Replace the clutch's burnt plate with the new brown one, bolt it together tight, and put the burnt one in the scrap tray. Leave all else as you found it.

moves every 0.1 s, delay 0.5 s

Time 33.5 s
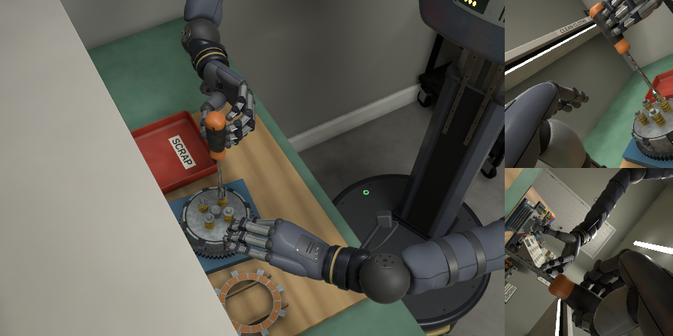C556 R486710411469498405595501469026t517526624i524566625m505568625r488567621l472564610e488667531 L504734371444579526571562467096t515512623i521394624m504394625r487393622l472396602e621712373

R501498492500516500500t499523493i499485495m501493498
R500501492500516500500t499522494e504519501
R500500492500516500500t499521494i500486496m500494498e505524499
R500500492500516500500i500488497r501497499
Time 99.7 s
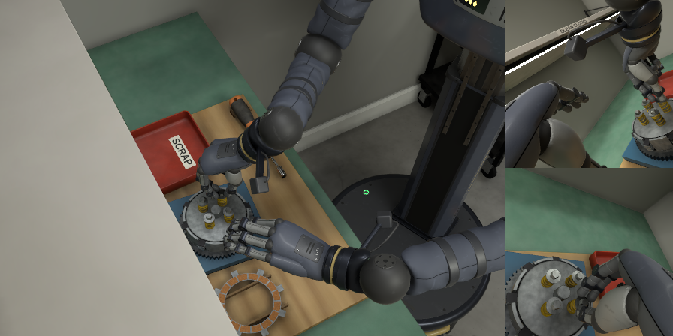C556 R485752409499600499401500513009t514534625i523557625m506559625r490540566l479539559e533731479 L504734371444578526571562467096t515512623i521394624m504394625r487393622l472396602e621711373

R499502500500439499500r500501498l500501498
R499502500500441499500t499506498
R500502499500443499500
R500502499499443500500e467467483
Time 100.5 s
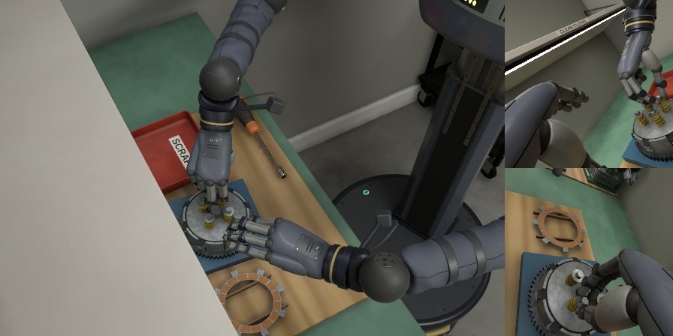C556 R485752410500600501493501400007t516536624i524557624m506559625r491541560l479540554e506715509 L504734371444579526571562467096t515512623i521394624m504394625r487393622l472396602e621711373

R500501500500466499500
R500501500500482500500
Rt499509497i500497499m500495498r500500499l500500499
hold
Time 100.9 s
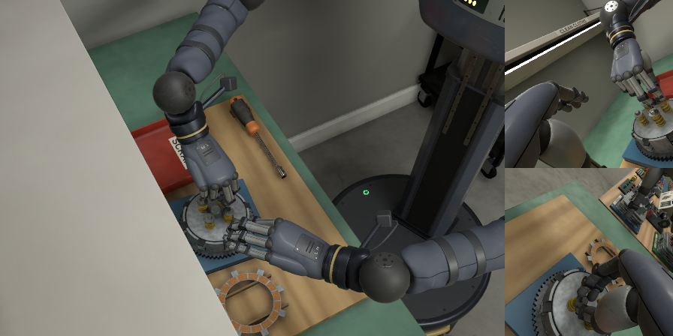C556 R485752410499600500569501428007t516536624i524557624m506559625r491541560l479540554e496705497 L504734371444579526571562467096t515512623i521394624m504394625r487393622l472396602e621712373

Rt499511497i499496499m500494498r500501498l500500498
Rt500508497i499497499m500496498
Rt500502500i500499500m500499500r500500501l500500501
R500500500500502500500t500499500i500501500m500501500
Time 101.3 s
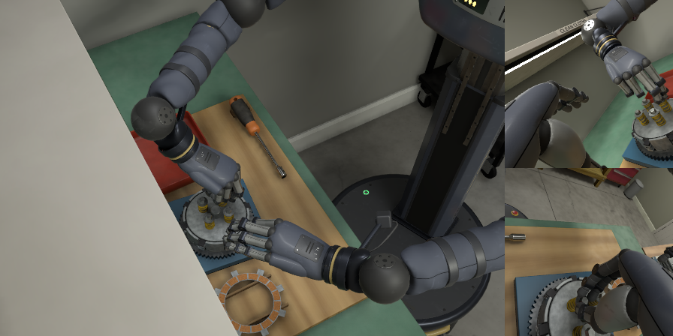C556 R485752410500600500595500470007t517536624i523557625m506559625r490542561l478541555e494701483 L504734371444579526571562467096t515512623i521394624m504394625r487393622l472396602e621712373

R500499500500512500500t500497500i500503500m500503500
R500499500500525500500t500497500i500504500m500504500
R500499500500541500500t500497500m500503500
R500499501500554500500i500502500m500501500r500499501l501500501e504509551
R501499501500558500500t499498500i500502501r500499503l500500502e509511550
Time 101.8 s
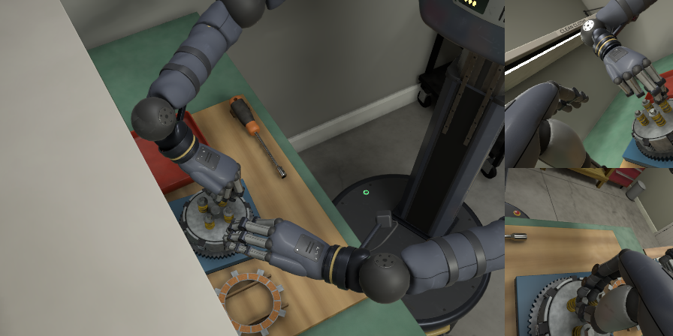C556 R485752410500600500596500471006t516536624i524556625m507559625r490542559l478541553e494701483 L504734371444579526571562467096t515512623i521394624m504394625r487393622l472396602e621712373

R502499500499557500500r500498503e525527535
R502500499499557500500r500499503l500500502e538539520
R500500499500557500500i500501500r500500502e538536509
R500500499500558500500r500500502l501500501
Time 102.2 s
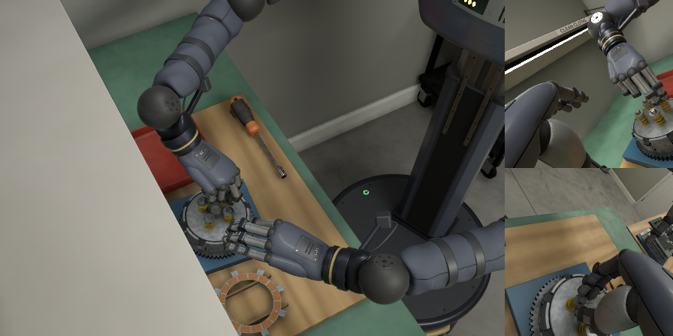C556 R485752409499600501580501439013t516533624i524560625m507563626r490542560l478541554e495704493 L504735371444579526571562467096t515512623i521394624m504394625r487393622l472396602e621712373

R500500500500560501500l500500501
R500500500500561501500r500500501
R499500499501561501500
R500501499501561500500l501499501
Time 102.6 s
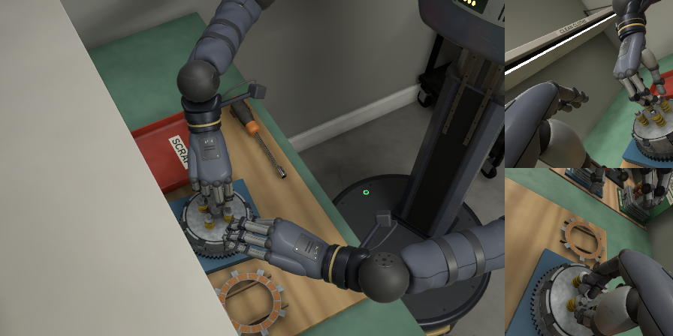C556 R485751410500600500508500400016t516531624i524562626m507563626r490540564l478540557e504714508 L504734371444579526571562467096t515512623i521394624m504394625r487393622l472396602e621711373

R501500499501561500500t500502500i500497500m500497500l501499502e529510444
R502501499501551500500t500505500i500495500m500494500
R502502499502537500500i500495500
R501503500502512500500t500501500i500499500m500499500e502498487
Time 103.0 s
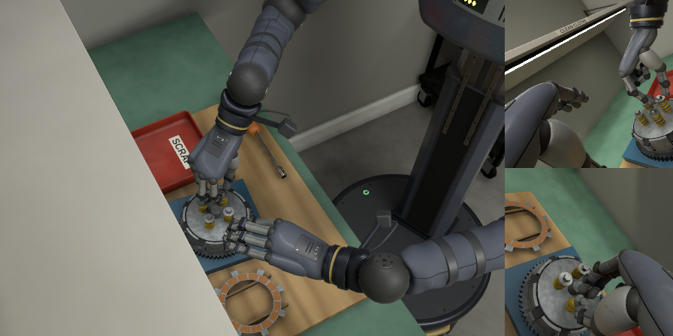C556 R485751410500600499430500429016t515531624i524563625m507563626r490540566l478540558e519726503 L504734371444579526571562467096t515512623i521394624m504394625r487393622l472396602e621711373

R500502500501487500500t501505498i499498499m499498498r500500499l500500499
R500502501501464500500t501507498i499497499m499497498r500500497l500500497
R500502501501448500500t501510497i499495498m500495498
R500501500501440500500t500510497r500500497l501500497e467488555
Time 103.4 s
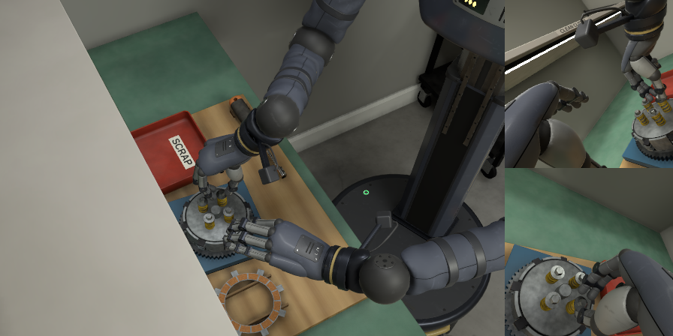C556 R485751409500600498400500504012t515533624i524560626m507560626r490540566l479539560e532731482 L504735371444579526571562467096t515512623i521394624m504394625r487393622l472396602e621712373

R500501500500438500500t500511497m500495498r500500497l501501498
R500502500500437499500t500512496m499494497l501501498
R500502500500438499500t500513496i499496499m499493497r500500497l500500498
R500502500500440500500t499512496l500500498
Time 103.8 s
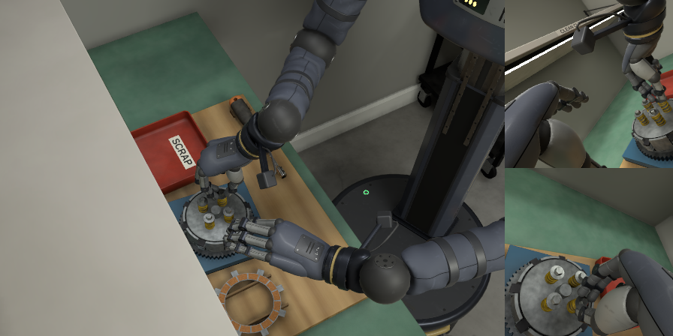C556 R485752409500600500400500494008t516535624i523557625m506558625r490540565l478539559e530731485 L504734371444578526571562467096t515512623i521394624m504394625r487393622l472396602e621712373

R500502500500442500500r500501497l500500498e470472502
R500502500500442500500e469469489
R500502500500442499500i500495498m500492496r500501498l500501498e469468478
R499502501500441499500
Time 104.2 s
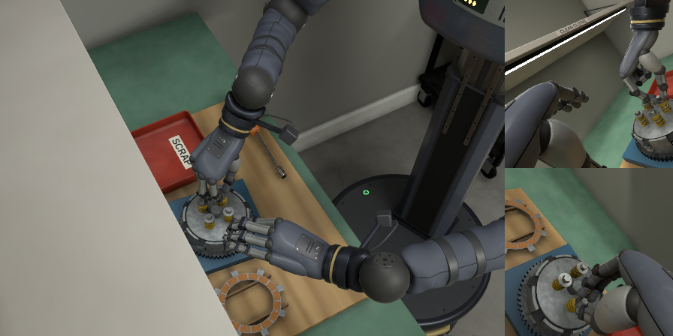C556 R485752410500600500441500420006t516536624i523556624m506558625r490540561l479540555e515724505 L504734371444579526571562467096t515512623i521394624m504394625r487393622l472396602e621712373

R499502500500439499500
R500502500499445499500r500501499l500501499
R500502500500457499500
R500500500500479500500t499506498i499498499m500496498
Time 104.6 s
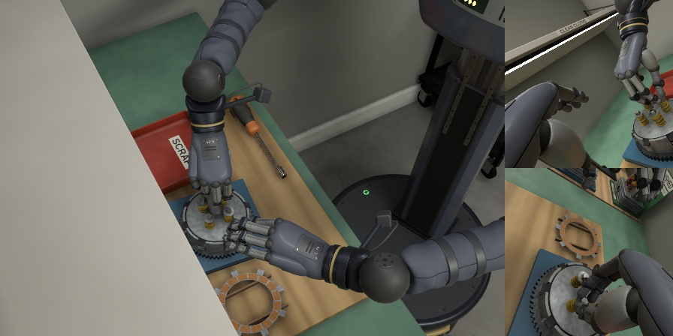C556 R485752409499600501521501402005t516537624i523556625m505558625r490540558l479540553e501710507 L504734371444579526571562467096t515512623i521394624m504394625r487393622l472396602e621712373

R500499501500505500500t499500500i499500500m499500500r500499501l500499501
R500499501500529500500t500498500i500502500m500502500
R500499501500547500500t500497500i500503500m500503500
R500499501500556500500t500497500i501503500m500503500
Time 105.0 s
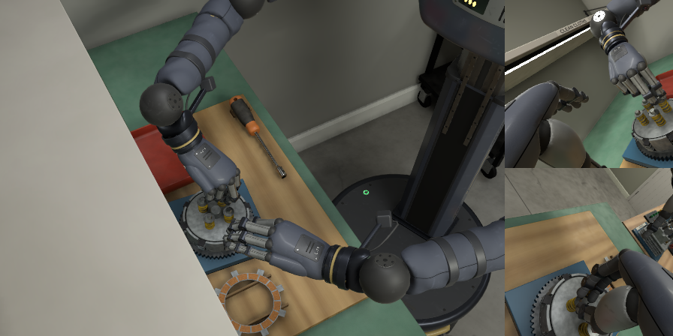C556 R485752409500600500586500449005t516537624i524556624m506558625r490541557l478541551e494703490 L504734371444579526571562467096t515512623i521394624m504394625r487393622l472396602e621712373

R501499500499558500500e515516544
R502499498499557500500i500502500m500502500r500500502l501500501e531532529
R501500499500557500500t499498501i500502501m501502500r500500504l500500503e537538515
R500501500500557500500i500502501r500499504l500500503
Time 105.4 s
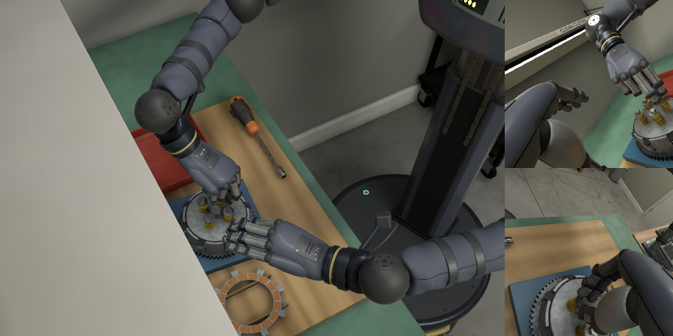C556 R485752410500600500586500448007t516536624i523557624m505559626r490541557l478541552e494703490 L504735371444579526571562467096t515512623i521394624m504394625r487393622l472396602e621712373

R500500500500558500500i500502501r500500506l500500503e535530493
R500500500500560500500t500506500i500495500m500495500r500500505l501498505
R500502500501562500500
R500502499501562501500i500495500m500494500
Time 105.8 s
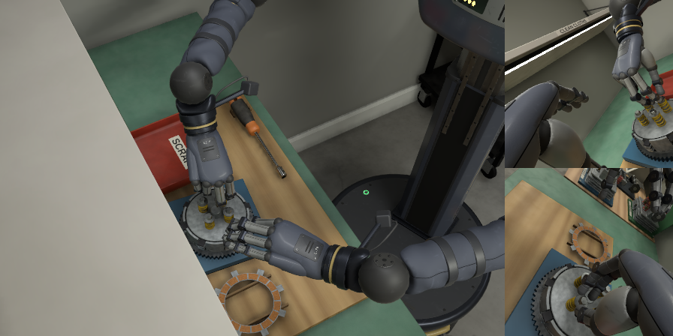C556 R485751410500600500520500402012t516533624i524560624m505562626r490540558l478541552e501711507 L504734371444579526571562467096t515512623i521394624m504394625r487393622l472396602e621711373

R501502498501561501500t500503499i499499500m500499499
R501503498502557500500t501509497i499498499m500498498r499500499l500500499
R501502498502546500500t503514495i499496498m500497497r500500497l501500497
R501502499502528500500t504514495i499496498m500496498r500500497
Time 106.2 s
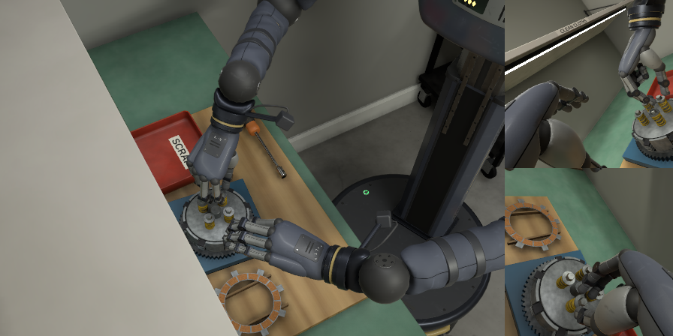C556 R485751410501600499440500420014t515532625i524561626m506562626r491540564l478540557e517724505 L504734371444579526571562467096t515512623i521394624m504394625r487393622l472396602e621711373

R500502499501502500500r500500497l501501497e498499498
R499502499501477500500t506513496i499496498m500493497r500500497l501500497e488500522
R499502499501456499500r500500497l500500498
R500502498501444499500r500500497l500500498
